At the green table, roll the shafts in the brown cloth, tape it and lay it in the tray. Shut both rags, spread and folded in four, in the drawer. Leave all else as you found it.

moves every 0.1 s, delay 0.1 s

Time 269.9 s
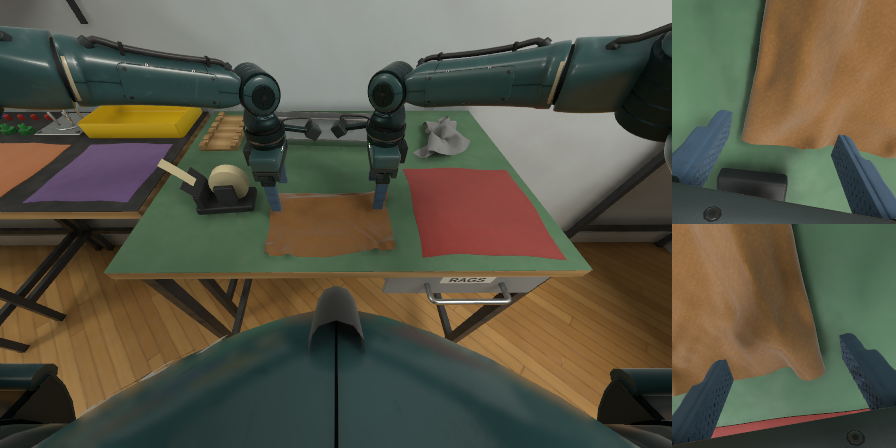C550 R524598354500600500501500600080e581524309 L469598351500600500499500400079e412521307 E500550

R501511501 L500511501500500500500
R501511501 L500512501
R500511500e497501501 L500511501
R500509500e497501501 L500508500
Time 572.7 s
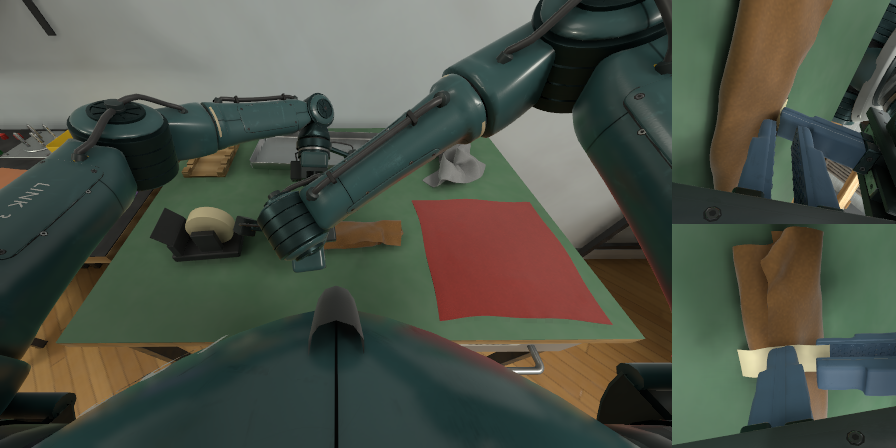C549 R489600324501584555488446583000e552517311 L489596327499566425511425435014e439543316 E500550

L500502502
L500502502
L500502502
L500502501
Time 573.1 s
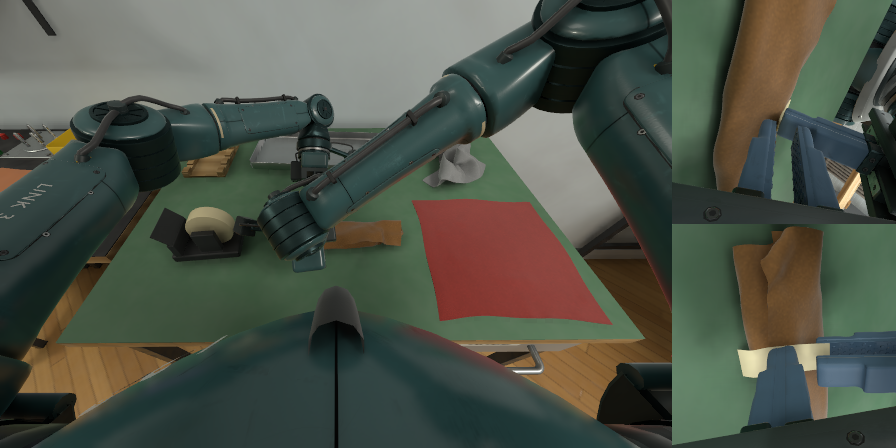C549 R489600324501584555488446583000e552517311 L489597328499566424511425435014e440544316 E500550

L500502501
L500502502
hold
L500501503
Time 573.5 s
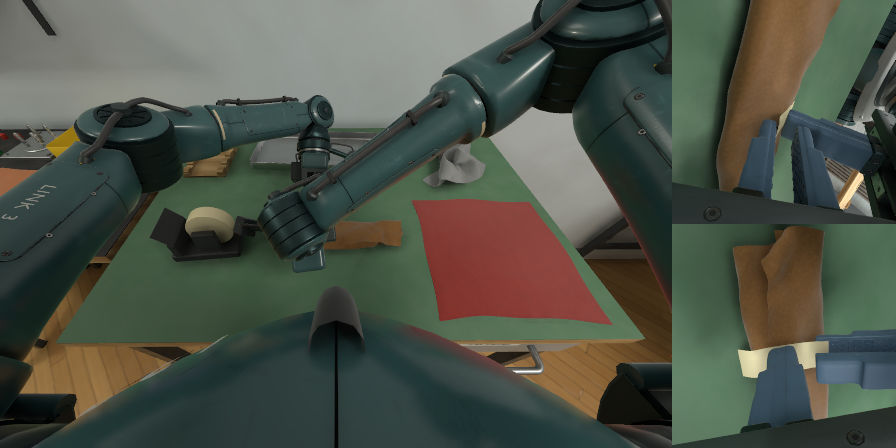C549 R489600324501584555488446583000e552517311 L489598328499565424511425435014e441544316 E500550

hold
L500500502
L500500503
L500501503
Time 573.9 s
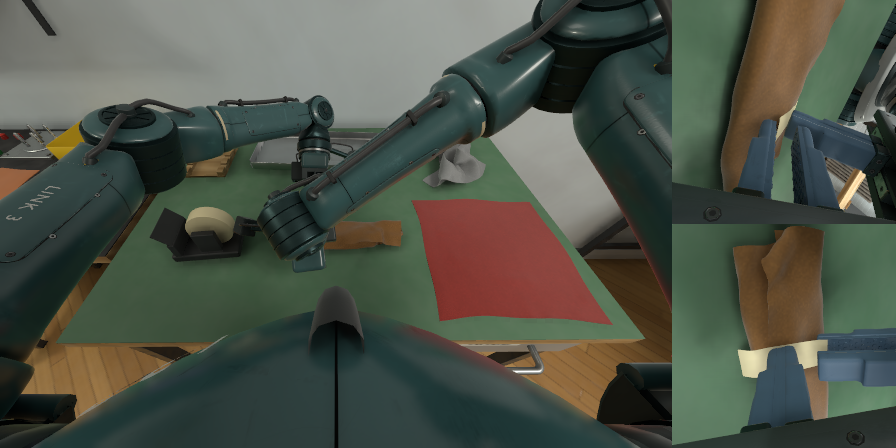C549 R489600324501584555488446583000e552517311 L489598329499566424511425435014e442545316 E500550

L500501502
hold
L500500501
hold
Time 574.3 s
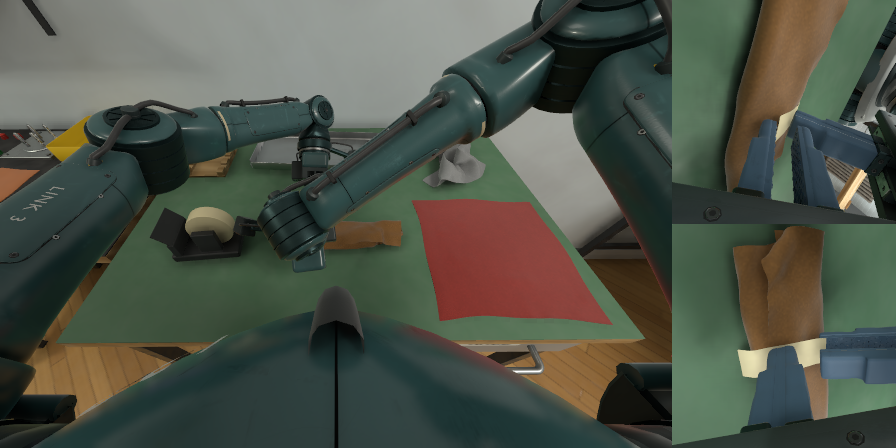C549 R489600324501584555488446583000e552517311 L489598330499566424511425435014e442545316 E500550

hold
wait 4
L500500501
L500500502
L500500502
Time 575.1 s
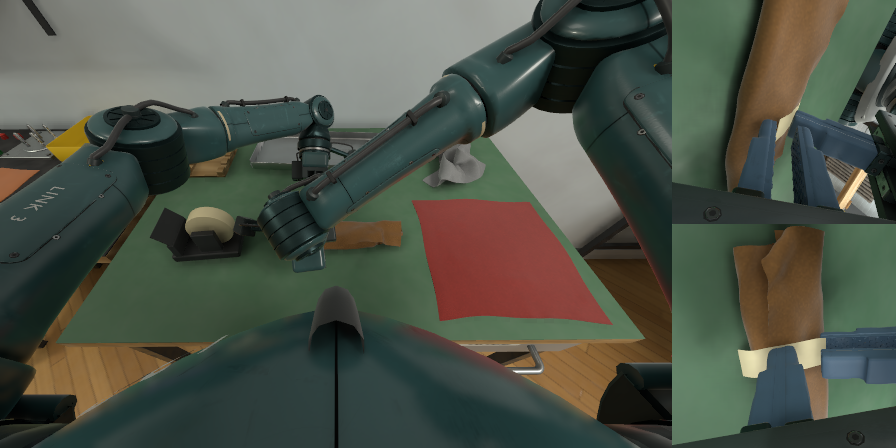C549 R489600324501584554488446583000e552517311 L489598330499566425511425435014e443545316 E500550

L500500503
L500501503
L500501503
L499500503
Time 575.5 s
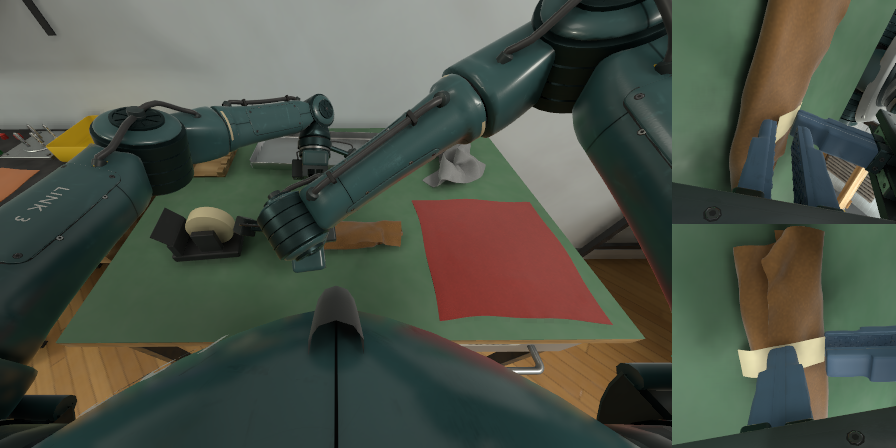C549 R489600324501584554488446583000e552517311 L489598331499566425511425435014e444545316 E500550

L499500503
L500500503
L500500503
L500500502
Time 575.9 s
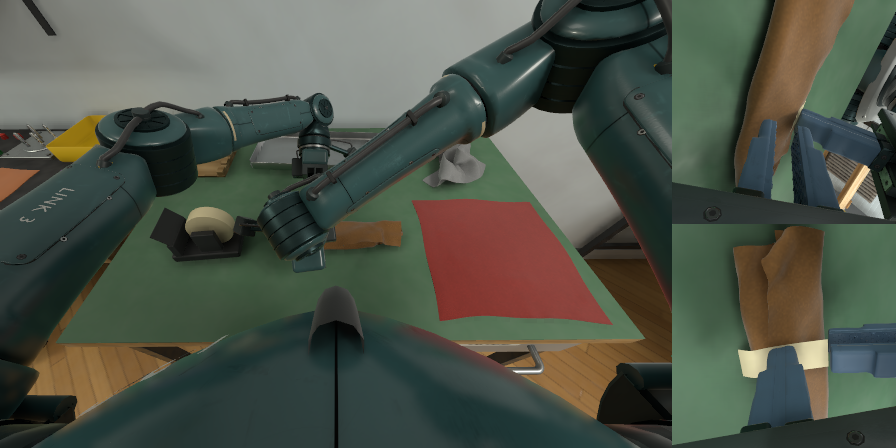C549 R489600324501584554488446583000e552517311 L489598332499566425511425435014e446545315 E500550

L500501502
hold
hold
L500500500
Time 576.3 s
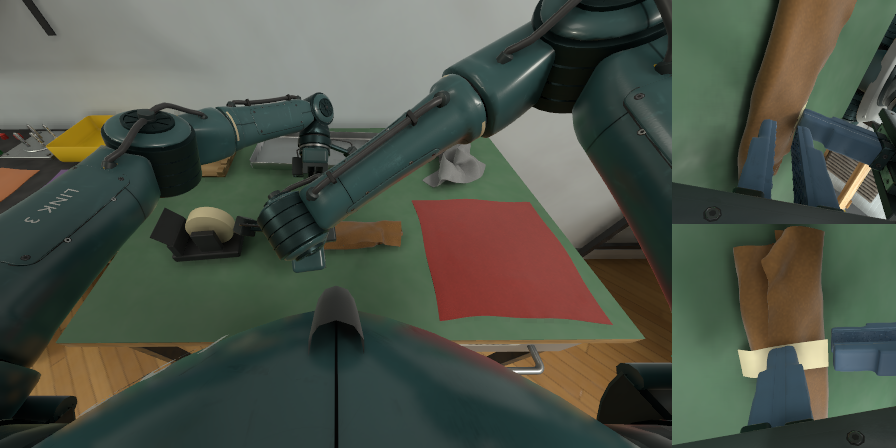C549 R489600324501584554488446583000e552517311 L489598333499566425511425435014e446546315 E500550

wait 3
L500499500501500500497
L500497500
L500496500502499500500
L500496499502499500500
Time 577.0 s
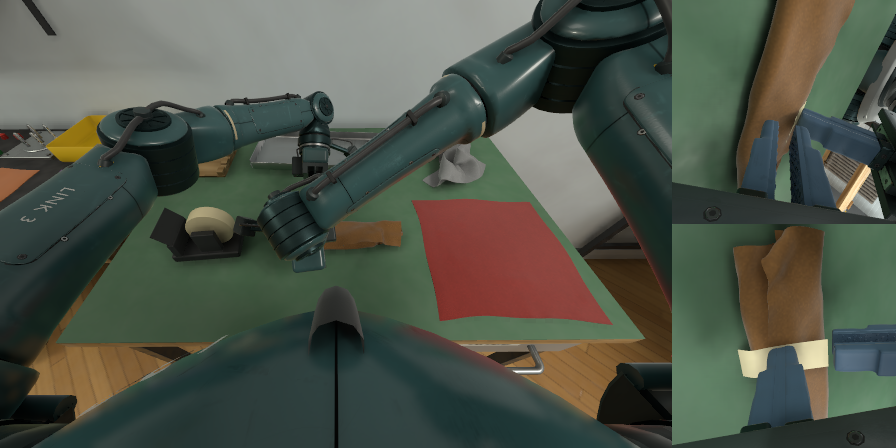C549 R489600324501584554488446583000e552517311 L489597333499566425511426434011e445545316 E500550

L499496499502500500497
L500497499502500500500
L500497498502500500500
L500498497502500500500
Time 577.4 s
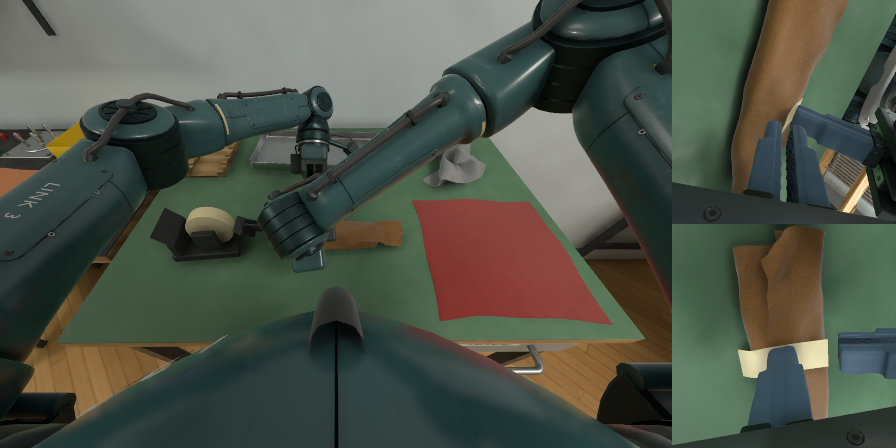C549 R489600324501584554488446583000e552517311 L489596332499569428512428431006e442542316 E500550

L500499496501500500494
L500500496
L500500496501500500500
hold
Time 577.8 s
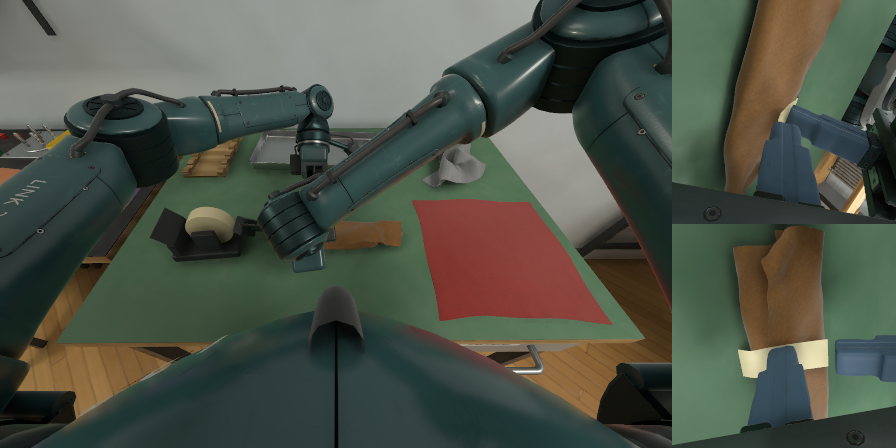C549 R489600324501584554488446583000e552517311 L489595330499570429512429430000e439542316 E500550

L500500499
hold
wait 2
L500501500
hold
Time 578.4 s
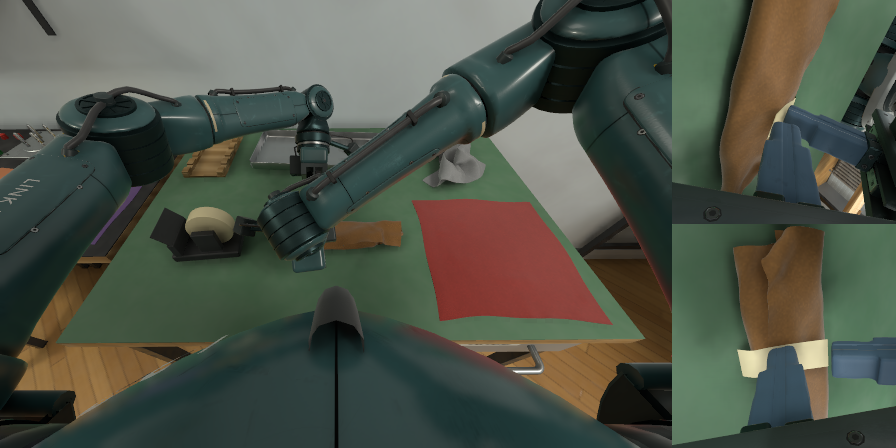C549 R489600324501584554488446583000e552517311 L489595330499571429512430430000e439541316 E500550

L500502500
L500502500
L500502500
L500502500
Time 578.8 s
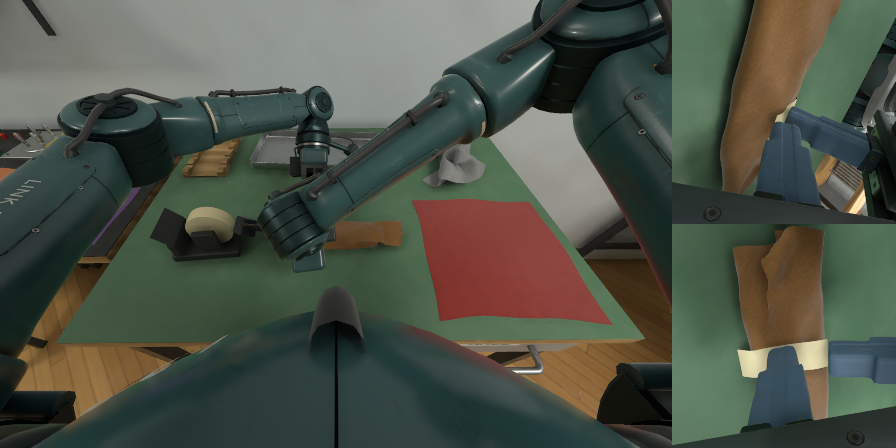C549 R489600324501584554488446583000e552517311 L489596330499571429512430430000e439542316 E500550

L500503499
L500503499e500497500
L499503500
L500502500
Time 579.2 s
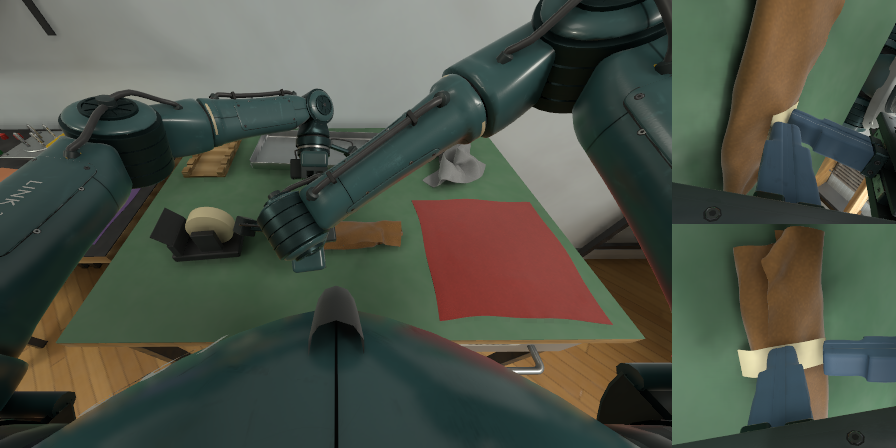C549 R489600324501584554488446583000e552517311 L489597329499571429512430430000e439541316 E500550

L500503500
L500503499
L500503499
L500502500
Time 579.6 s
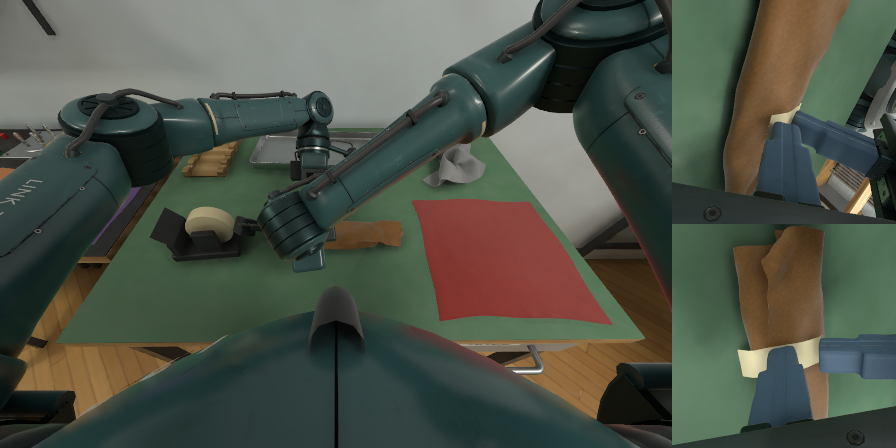C549 R489600324501584554488446583000e552517311 L489598329499571429512430430000e438542316 E500550

L500502500
L500503500
L500503499
L500502499
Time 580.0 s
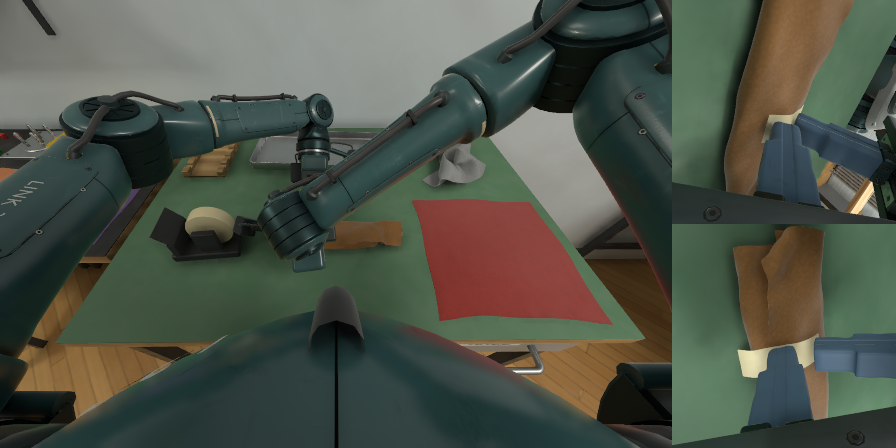C549 R489600324501584554488446583000e552517311 L489599329499571429512430430000e438542316 E500550

L500502500
L500503500
L500503499
L500503499
